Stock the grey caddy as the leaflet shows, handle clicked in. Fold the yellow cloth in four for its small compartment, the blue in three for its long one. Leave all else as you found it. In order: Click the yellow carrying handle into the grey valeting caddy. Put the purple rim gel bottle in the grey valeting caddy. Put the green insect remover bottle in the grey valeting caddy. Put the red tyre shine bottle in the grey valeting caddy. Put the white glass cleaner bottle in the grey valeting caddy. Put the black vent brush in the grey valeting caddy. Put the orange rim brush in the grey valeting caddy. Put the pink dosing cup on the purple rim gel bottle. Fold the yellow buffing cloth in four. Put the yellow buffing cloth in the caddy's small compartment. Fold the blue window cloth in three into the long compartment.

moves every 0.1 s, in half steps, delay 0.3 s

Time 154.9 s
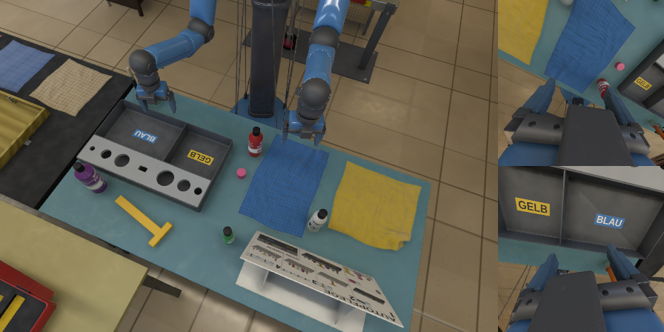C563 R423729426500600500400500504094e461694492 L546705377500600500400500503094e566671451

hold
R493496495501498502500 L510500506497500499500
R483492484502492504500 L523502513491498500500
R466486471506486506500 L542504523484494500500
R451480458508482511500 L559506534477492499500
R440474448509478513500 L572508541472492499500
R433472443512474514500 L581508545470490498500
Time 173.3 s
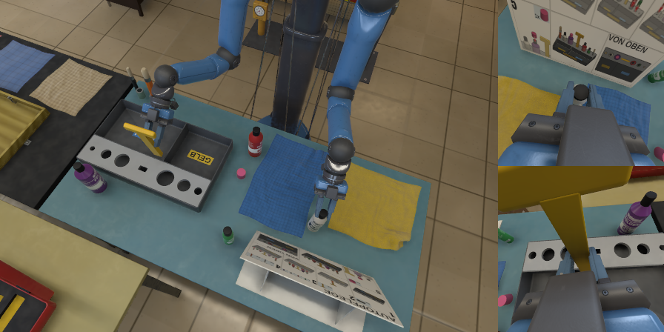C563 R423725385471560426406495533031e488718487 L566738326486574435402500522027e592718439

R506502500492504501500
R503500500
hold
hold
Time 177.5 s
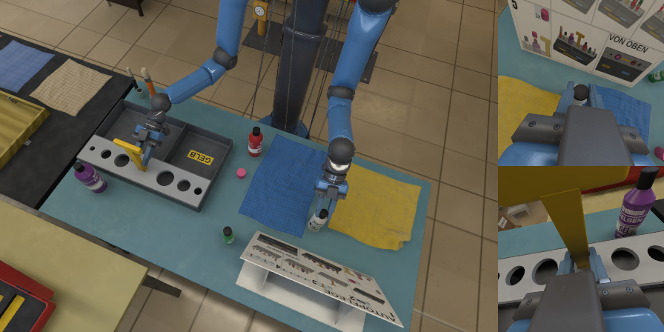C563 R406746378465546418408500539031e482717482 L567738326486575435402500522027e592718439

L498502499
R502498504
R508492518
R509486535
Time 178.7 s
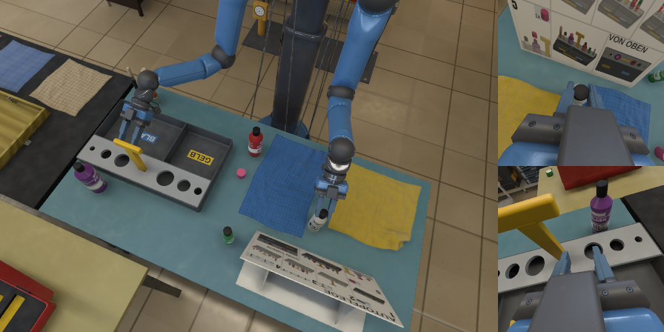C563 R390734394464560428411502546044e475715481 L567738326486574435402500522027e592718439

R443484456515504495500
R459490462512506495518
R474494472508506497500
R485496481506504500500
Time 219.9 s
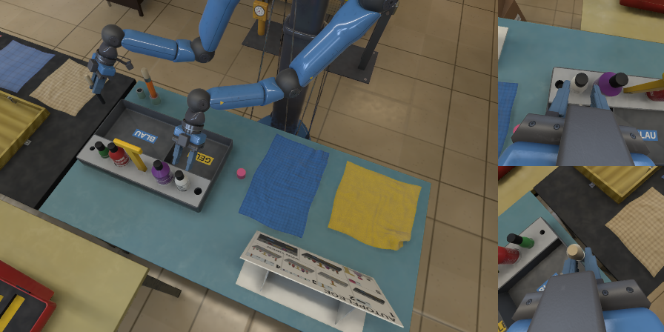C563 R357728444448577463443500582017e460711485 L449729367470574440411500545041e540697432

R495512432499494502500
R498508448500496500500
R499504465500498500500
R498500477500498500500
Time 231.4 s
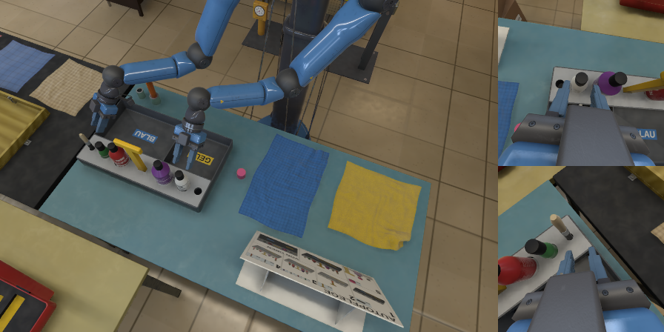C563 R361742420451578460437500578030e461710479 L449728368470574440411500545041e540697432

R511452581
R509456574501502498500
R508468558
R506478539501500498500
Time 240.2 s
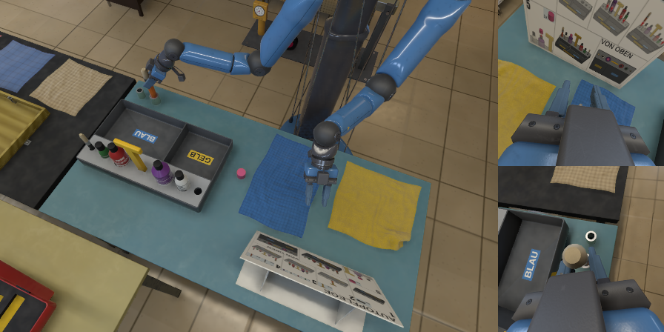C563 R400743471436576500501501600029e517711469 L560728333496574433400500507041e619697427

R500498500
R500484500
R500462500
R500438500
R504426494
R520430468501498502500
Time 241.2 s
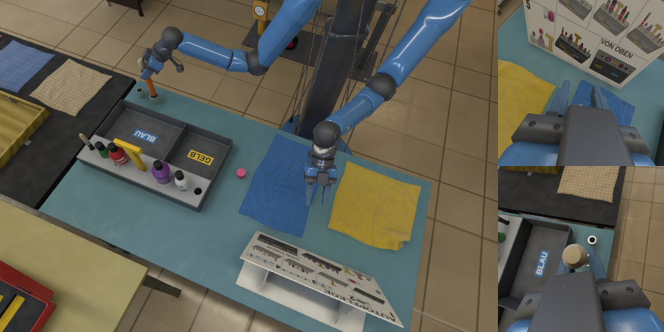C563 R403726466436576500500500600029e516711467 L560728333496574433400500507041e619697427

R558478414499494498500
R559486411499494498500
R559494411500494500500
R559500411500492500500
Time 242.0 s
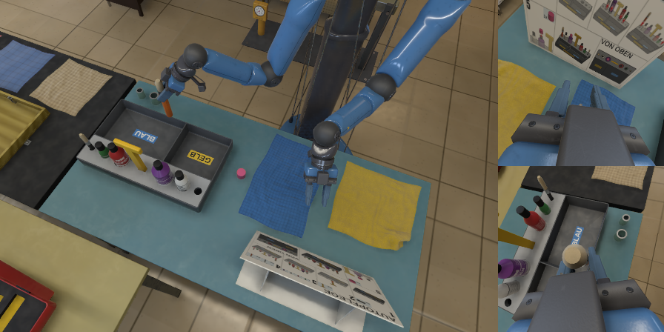C563 R428718428436577495491500600029e529715458 L560728333496574433400500507041e619697427

R557508412499494498500
R557506412500492500500
R559506411500492500500
R559506411500494500500
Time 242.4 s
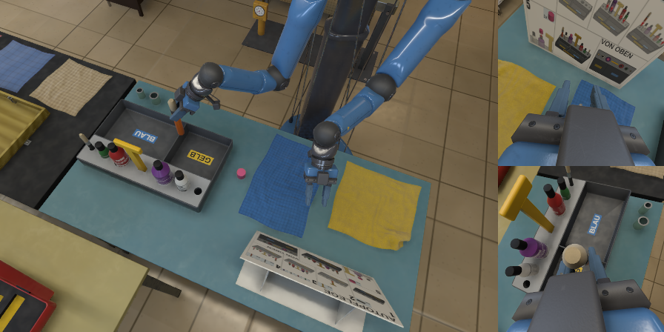C563 R442719408436577492487500599029e534716453 L560728333496574433400500507041e619697427

R558506414500494500500
R555506417499494498500
R551506423499494498500
R542504437500494500500
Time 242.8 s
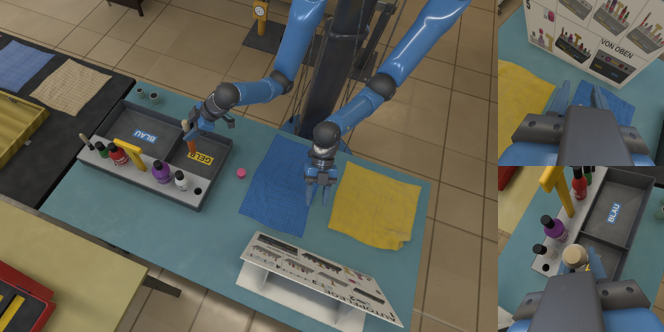C563 R453721390436576489483500599029e536715449 L560728333496574433400500507041e619697427

R533504450
R523500466
R514500480500498500500
R506500490
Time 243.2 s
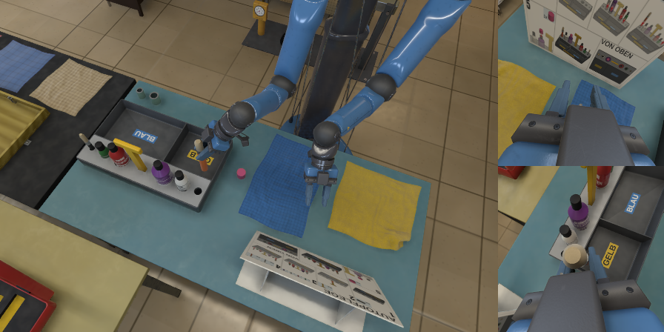C563 R465722372437577486478499598029e538713441 L560728333496574433400500507041e619697427

hold
hold
hold
hold
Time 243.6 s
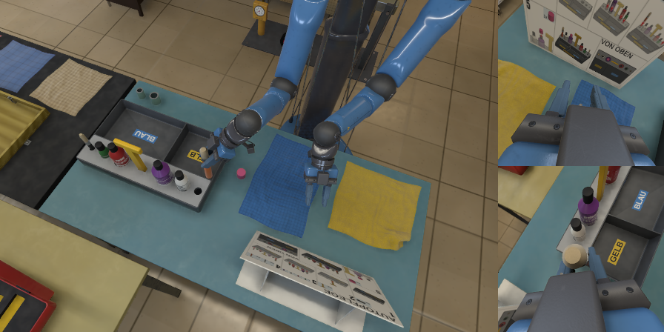C563 R468723368437577486477500597029e538713440 L560728333496574433400500507041e619697427

hold
hold
R501498502
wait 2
R488498486497500499500
R476500469
R464502453
R455504444498500501500
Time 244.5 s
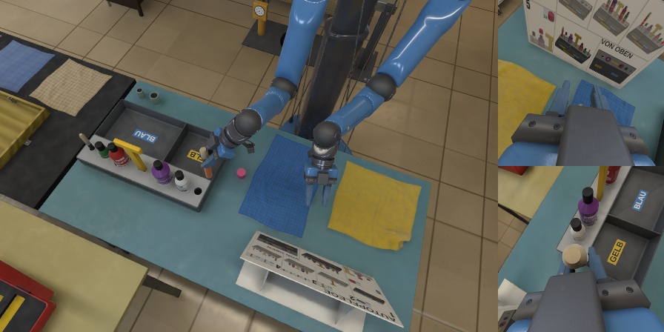C563 R468723368437577486477500597029e537713439 L560728333496574433400500507041e619697427

R465514455
R480524474497498499500
R493526490
R500522500
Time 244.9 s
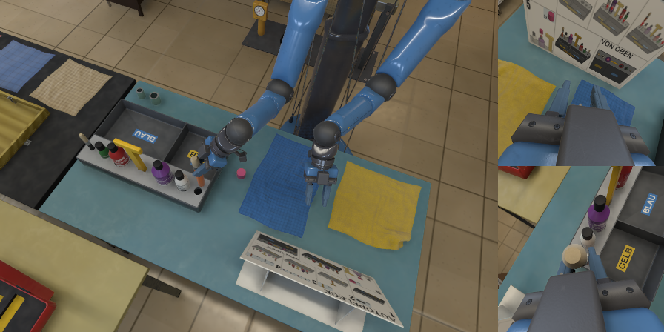C563 R459723357437576485478501598029e532708431 L560728333496574433400500507041e619697427

R502514504
hold
hold
hold
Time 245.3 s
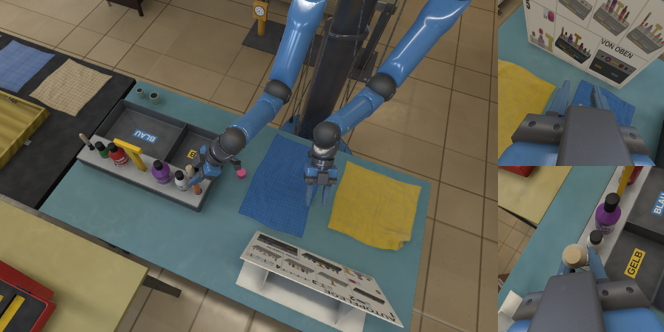C563 R457729355438577484477502597029e532708431 L560728333496574433400500507041e619697427

R500512500
R500528500
R501540502
R503544501
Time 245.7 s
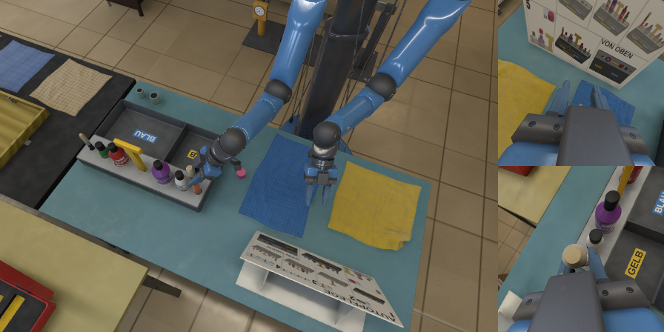C563 R457730355438577484477502597029e532708431 L560728333496575433400500507041e619697427

R502542499
R500534500
R501518502
hold
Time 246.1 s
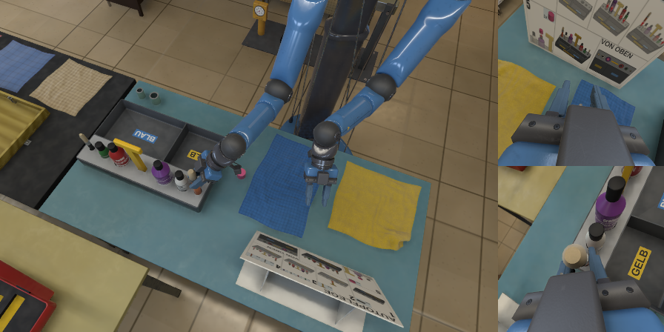C563 R458739355438577484477502597029e533709433 L560728333496574433400500507041e619697427

hold
hold
R500502500500500500510
hold
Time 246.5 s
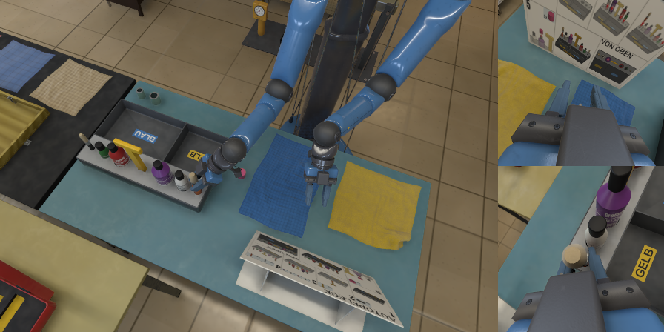C563 R457742355437576483477502597029e533710434 L560728333496574433400500507041e619697427

hold
hold
hold
hold
R503498501
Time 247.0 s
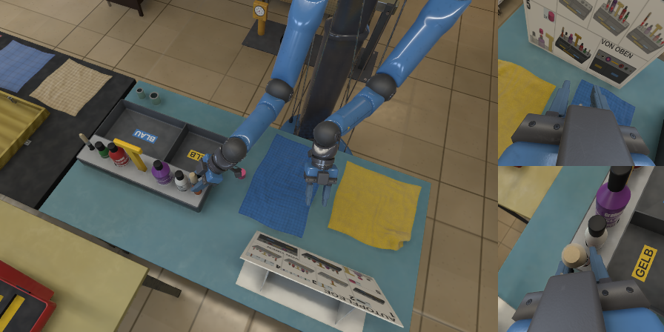C563 R458742355437576483477502597039e533710434 L560728333496574433400500507041e619697427

R516494505
R532492511502498499500
R552494519505492496500
R564500526507484492530
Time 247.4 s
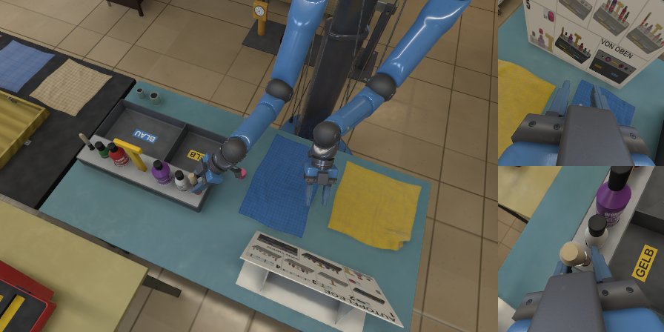C563 R459742356437576483477502597039e534710434 L560728333496574433400500507041e619697427

R558510532510478488500
R549518532511474486500
R545520532511472486500
R543522532511472486500
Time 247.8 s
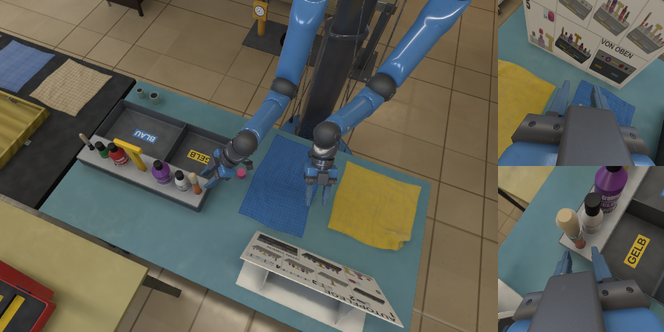C563 R471742361444580481466499594043e539714442 L560728333496574433400500507041e619697427

R543520532511472486500
R545520533513472485500
R545520533513472485500
R544520534511472486500
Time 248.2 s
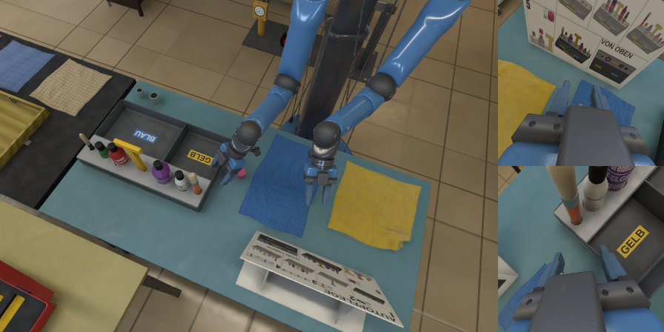C563 R481747368458588477446496584069e543716450 L560728333496574433400500507041e619697427

R544520534511472486500
R544520534513472485500
R540518532511474486500
R536516529509478487500
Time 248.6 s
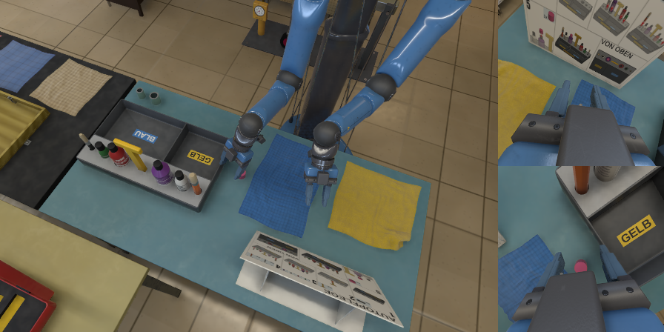C563 R490751375471593477431496572069e545717454 L560728333496574433400500507041e619697427

R531512523506482490500
R525510519505486493500
R515506513505490496500
R509504509503494496500
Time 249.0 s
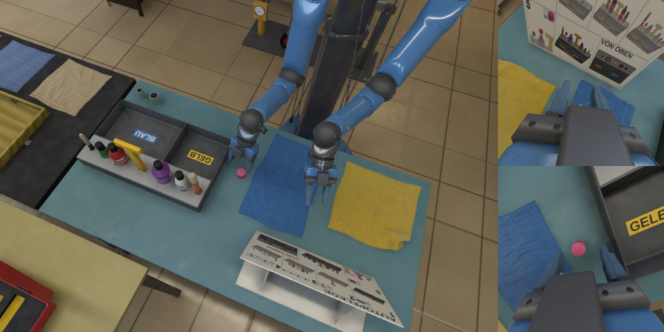C563 R499755382486597480417499556069e548718460 L560728333496574433400500507041e619697427

hold
R503502501502498499500
hold
hold
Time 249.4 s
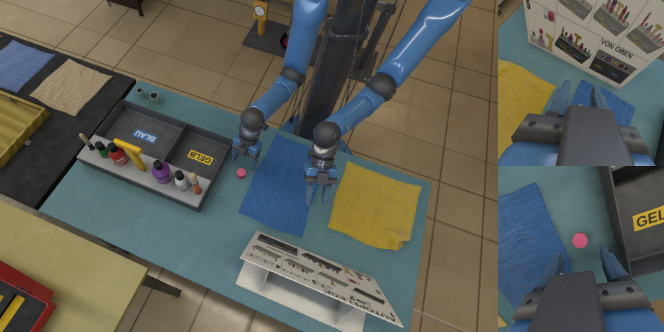C563 R502756384489598482414500552069e548718461 L560728333496574433400500507041e619697427

R500498500
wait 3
R495516494
R490534485
R487548478
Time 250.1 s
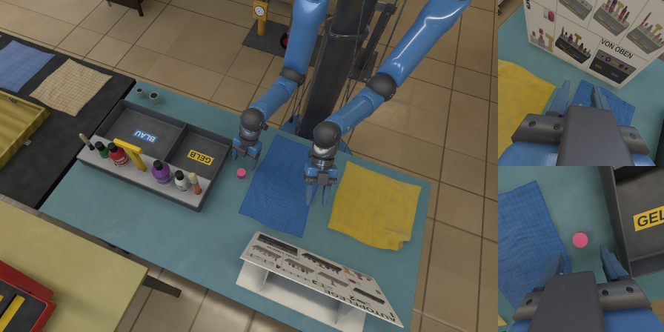C563 R502756384490598482414500551069e548718461 L560728333496574433400500507041e619697427

R485554474
R489548477
R492536484
R496518493
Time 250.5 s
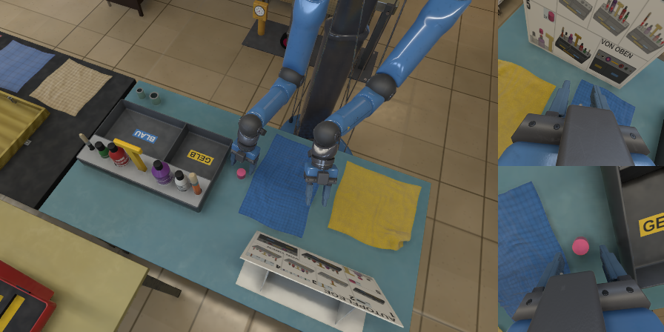C563 R499765380490598482414500551069e546718458 L560728333496574433400500507041e619697427

hold
hold
R500498500500500500495
hold
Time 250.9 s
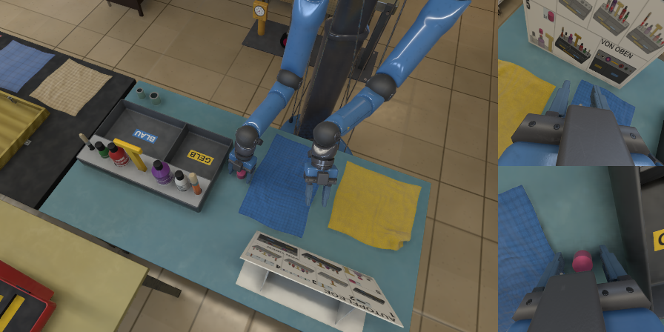C563 R498771377490598482414500551069e546718456 L560728333496574433400500507041e619697427

R500500500
hold
R501500502500500500495
hold
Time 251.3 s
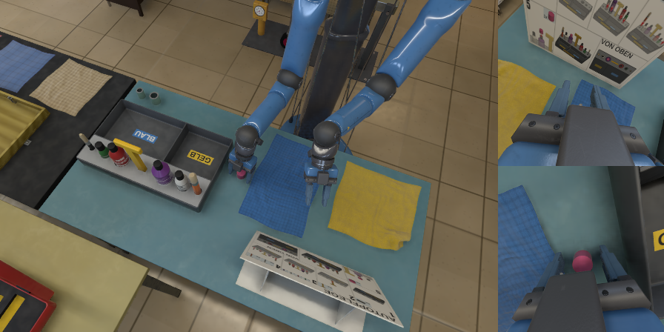C563 R498771377490598482414500551066e545718456 L560728333496574433400500507041e619697427

R500498500500500500495
hold
R500500500500500500495
hold
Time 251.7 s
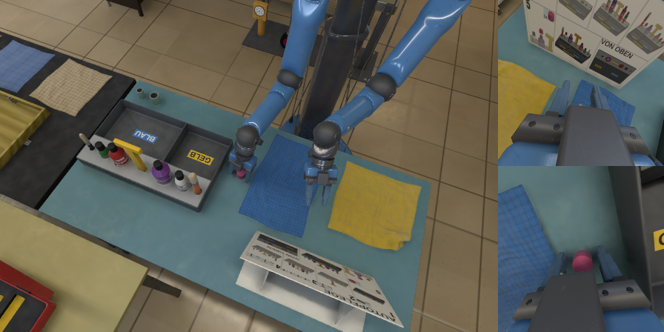C563 R498771377490598482414500551054e546718456 L560728333496574433400500507041e619697427

R500500500500500500495
hold
R500498500500500500495
hold
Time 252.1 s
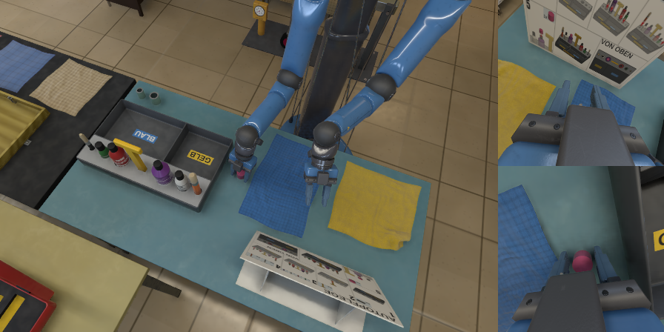C563 R498771377490598482414500551044e545718456 L560728333496574433400500507041e619697427

R500500500500500500495
hold
R501500502500500500495
hold
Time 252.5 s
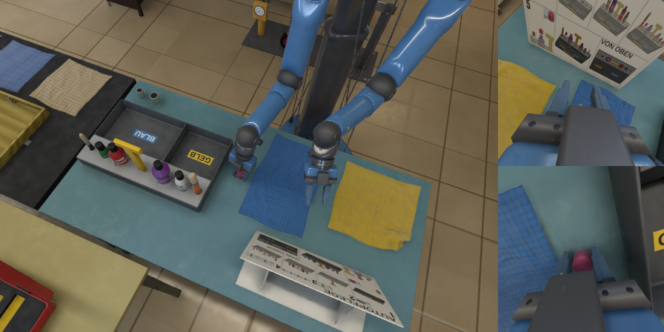C563 R498771377490598482414500551039e545718456 L560728333496574433400500507041e619697427

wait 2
R497480499
R493460499
R476440496500502500500
R454426493
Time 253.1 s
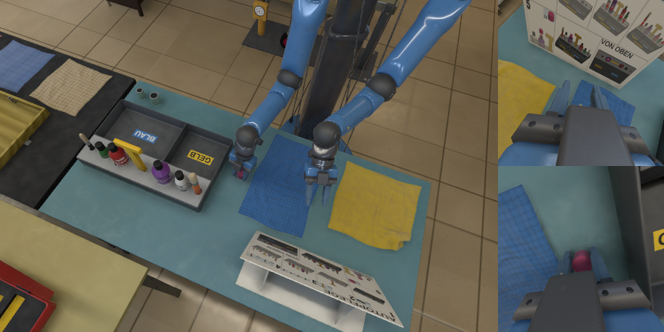C563 R498771377490598482414500551035e545718456 L560728333496574433400500507041e619697427

R440418492
R435418490500502500500
R429422488
R425428488
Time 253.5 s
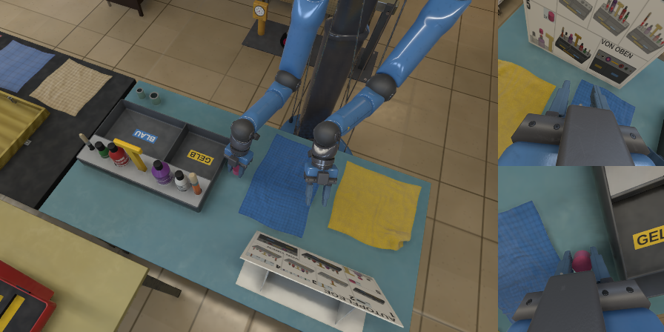C563 R493759377489598482414500552035e542717452 L560728333496574433400500507041e619697427

R420434488500502500500
R416438488
R412442488501502502500
R410444489
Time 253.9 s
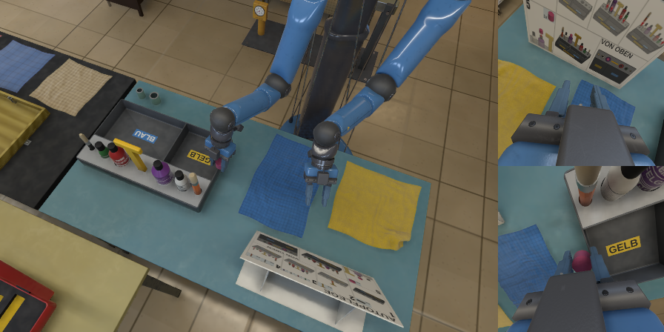C563 R475740374490598482415500553035e528710439 L560728333496574433400500507041e619697427

R407450488500502500500
R406458486498502501500
R408472485498502501500
R413482487
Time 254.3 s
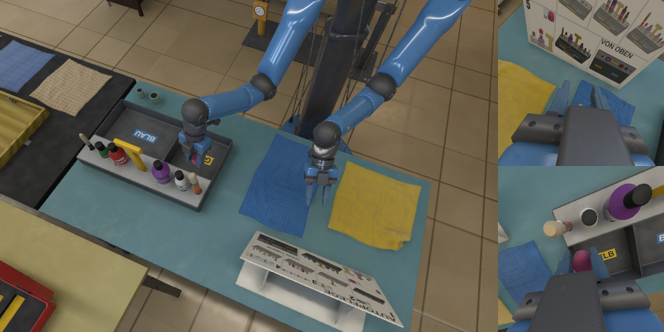C563 R455727371489598483416500554035e512700431 L560728333496574433400500507041e619697427

R426490490499502503500
R442498491499502503500
R461500493
R476500496
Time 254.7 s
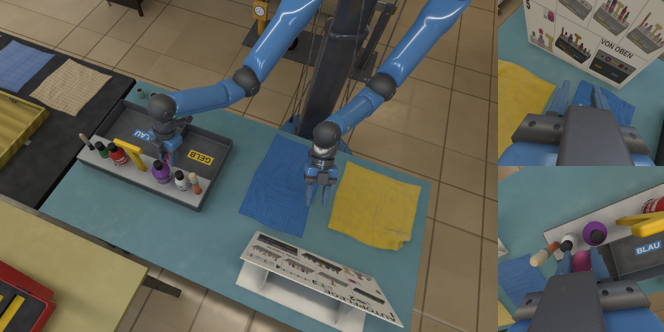C563 R435722368489598483416501555035e499687426 L560728333496574433400500507041e619697427

R488500499
hold
hold
hold
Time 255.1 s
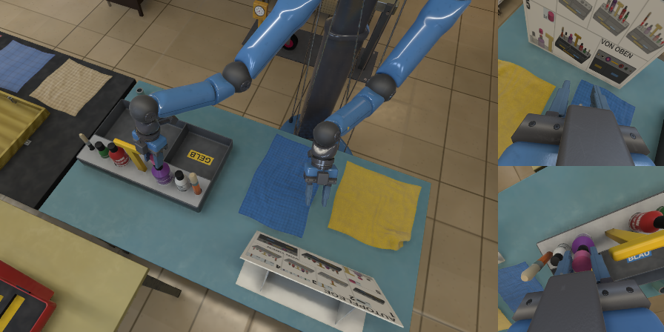C563 R427722367489598483417500555035e495682424 L560728333496574433400500507041e619697427

R502500499
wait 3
R499508498
R498518496
R500522496
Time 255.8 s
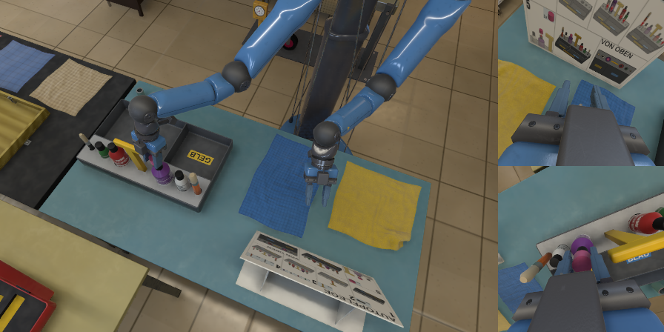C563 R427722367488598482417500555035e495683424 L560728333496574433400500507041e619697427

R501522497
R500522500
R501522502
R501520502
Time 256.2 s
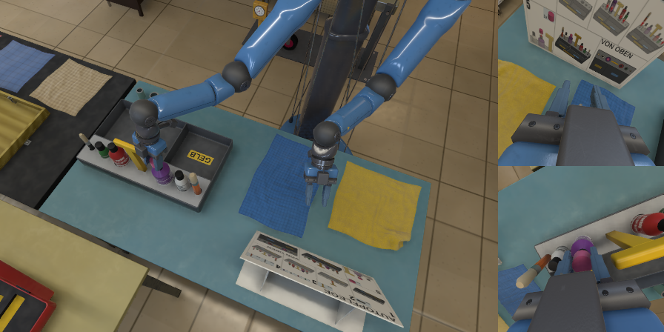C563 R427726366488598483417500555035e495683424 L560728333496574433400500507041e619697427

R500518500
R500510500
hold
hold
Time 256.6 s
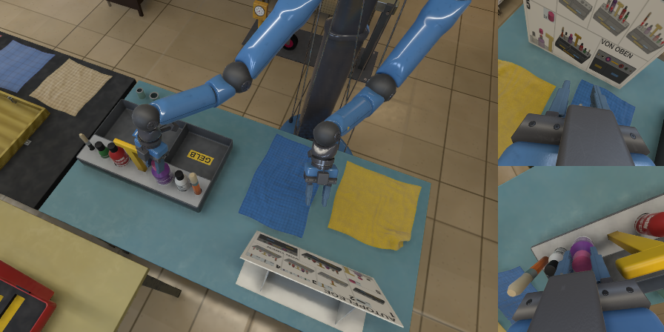C563 R426731366488598482417500555035e496684425 L560728333496574433400500507041e619697427

R501498502500502500513 L506484499501506497500
L514468497501512497500
L525452497503518496500
L531440496504524494500
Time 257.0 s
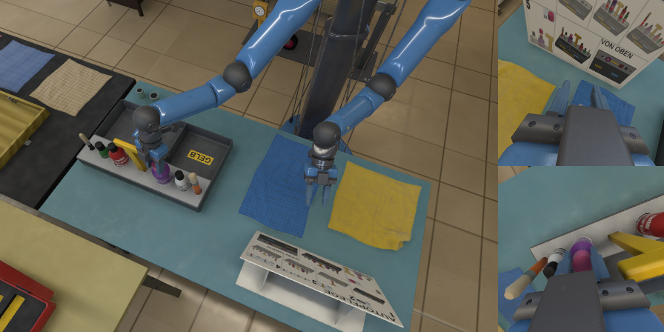C563 R426732366488598482417500555035e496684425 L560728333495575434400501508041e619697427

L534434492503526492500
R500496500 L533436490503528492500
R502482504 L532442489505530491500
R508466507500498500500 L534450488504530489500
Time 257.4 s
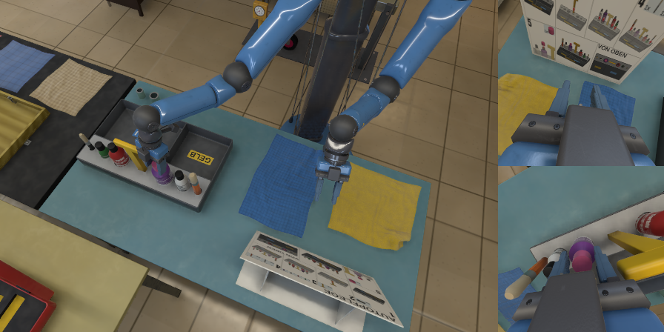C563 R427732366488598483417500556048e496684425 L565717332488576436403504523041e622698426

R530456512501494502500 L534460488505530491500
R556454515500488504500 L534468488505530491500
R579478517499482507500 L533474486503530492500
R595504516499478507500 L533484486505530491500
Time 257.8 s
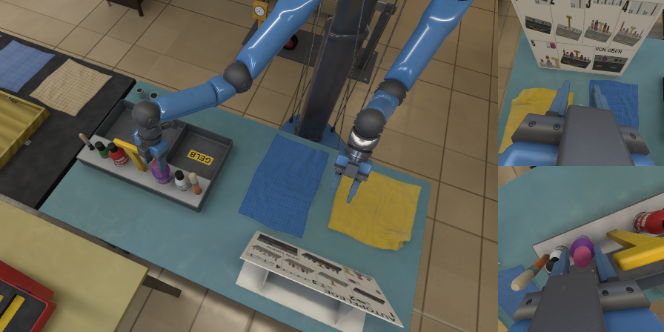C563 R429725367488598482416499554048e498686426 L574704329478579443413510547041e627696420

R600518513499476507500 L532494484505530491500
R600520513499476507500 L531498482505530491500
R601518511499476507500 L536506487505530491500
R603518510499476507500 L539514490505528491500
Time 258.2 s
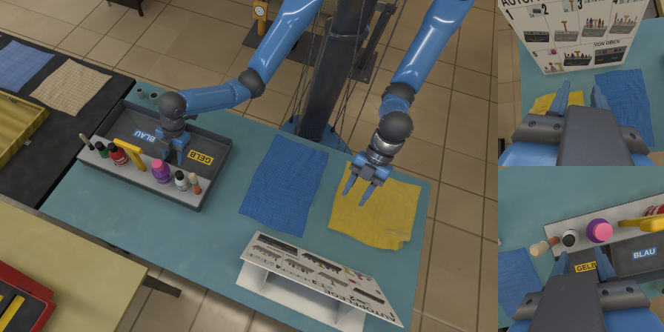C563 R446723370485597480410495543048e508696430 L580700326472582450425514565041e629694415

R603520510501474506500 L546522493505528488500
R601520506503474505500 L550526498505528488500
R601520502503472505500 L554534500505528488500
R601522497504470505500 L557542503506528486540
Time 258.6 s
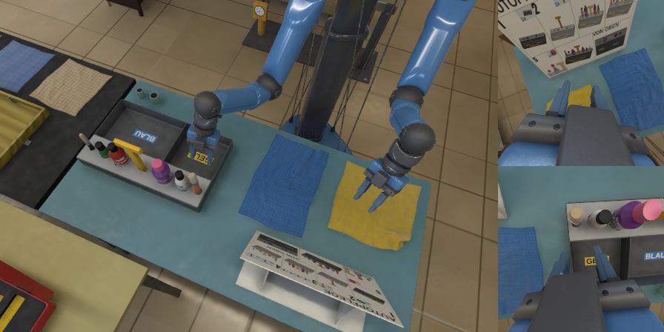C563 R471728373483596476403489523048e527710440 L590703323468587462445516582041e636692409

R601524493505470502500 L562548508506528486500
R600524491507470501534 L563552511506528486500
R601524488509468500500 L568556511506526486500
R600522486508468498500 L571558512505526484500
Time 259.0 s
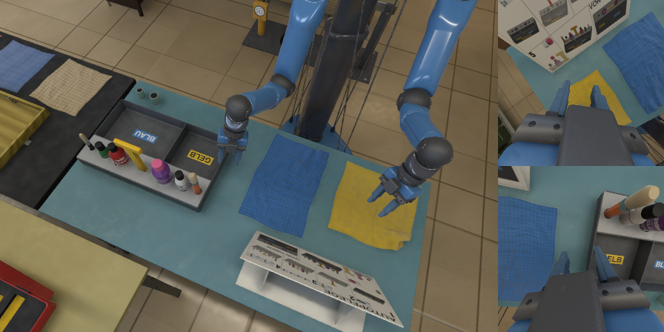C563 R491732373485596475401485503048e537714445 L601711324470591471464517592041e640693408

R600522486508468498500 L571560514505528484500
R600524486509468500500 L570560515505528484500
R598524487509468500500 L571558512505526484500
R598524487508468498500 L571560512505526484500
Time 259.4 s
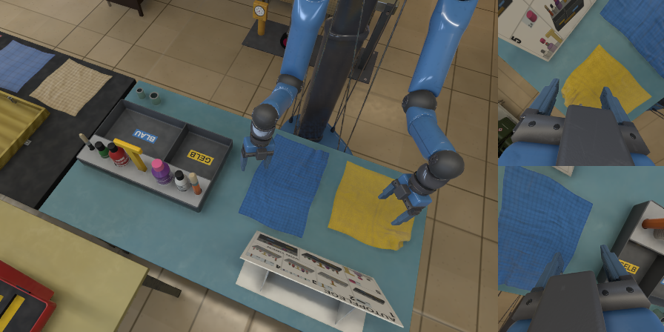C563 R516738369491597478404485475082e546717449 L618725327476596483489515598081e648696410

R600524486508468498500 L571560514505526484500
R600522486509468500500 L571558514505526484500
R599522485509468500500 L568556511506526486500
R599524485508468498500 L565554510506524486500
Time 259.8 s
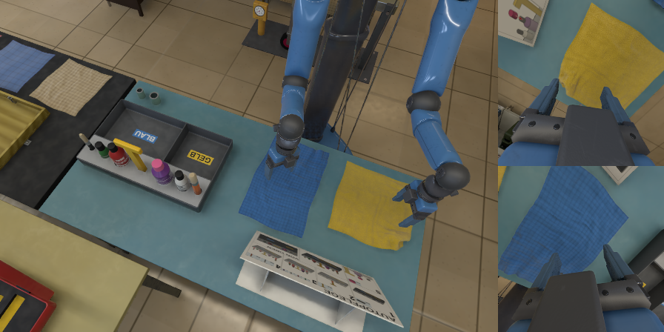C563 R539743366495599484413488452082e551717449 L634739330485598491511510599081e653699412

R598522485508468498500 L558546509505520487500
R598522487508468498500 L546538508504518489500
R598522487508468498500 L538530506503514492500
R597522488509468500500 L529522506501510493500
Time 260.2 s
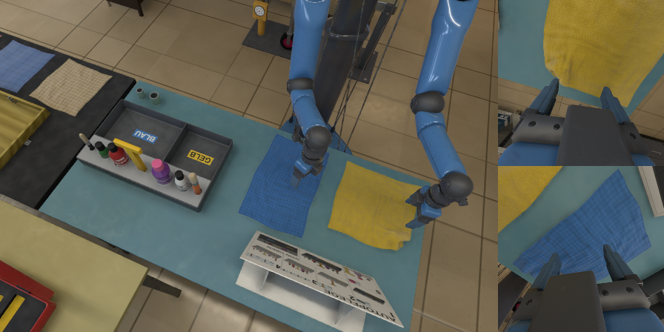C563 R561748363498599490428491431082e555716445 L648751332494600498529504596081e657700413

R590520489507470501500 L520516504500508496500
R583518488506474499500 L513510503501506497500
R569514491506478499500
R553512494504482498500
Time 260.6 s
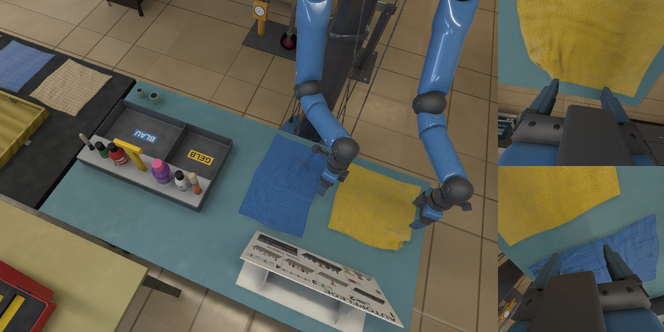C563 R580753361499600496445496417082e560714439 L655756333499600499538501593081e658700413

R536508496502488499500
R523504497502492499500 L500498500
hold
R503500501
